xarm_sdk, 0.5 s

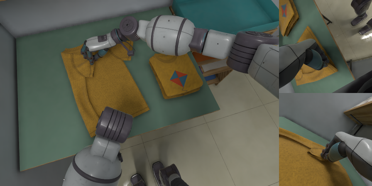R 711 59 44, 9 46 -88, 25 85 47, 0, tips 18 54 153, 34 54 152, 6 66 155. L 382 112 39, 28 63 -72, -20 77 60, 0, tips 17 -52 153, 29 -61 154, 6 -61 154. Base. Camera 212 43 721, 34 -17 -93, -42 -91 2
right.set_servo_cartesian([710.8, 58.5, 44.0, 152.1, -2.3, 165.0])
right.set_gripper_position(0)
right.move_thumb(18.1, 54.3, 152.6)
right.move_index(34.1, 54.4, 152.2)
right.move_middle(6.0, 66.3, 155.3)
left.set_servo_cartesian([382.2, 111.5, 38.7, 140.2, 19.9, 178.3])
left.set_gripper_position(0)
left.move_thumb(17.0, -51.6, 152.7)
left.move_index(29.5, -60.8, 154.3)
left.move_middle(5.9, -60.8, 154.5)
base.move(0.0, 0.0, 0.0)

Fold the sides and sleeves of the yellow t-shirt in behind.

right.set_servo_cartesian([711.0, 54.7, 42.1, 151.7, -2.2, 165.4])
right.set_gripper_position(2)
right.move_thumb(24.2, 79.2, 141.6)
right.move_index(29.1, 45.2, 147.9)
right.move_middle(6.8, 54.7, 150.0)
left.set_servo_cartesian([382.8, 108.8, 36.7, 139.7, 20.4, 177.5])
left.move_thumb(24.0, -77.2, 142.1)
left.move_index(28.4, -42.5, 146.5)
left.move_middle(6.6, -51.5, 149.7)
base.move(0.1, 0.1, 0.0)
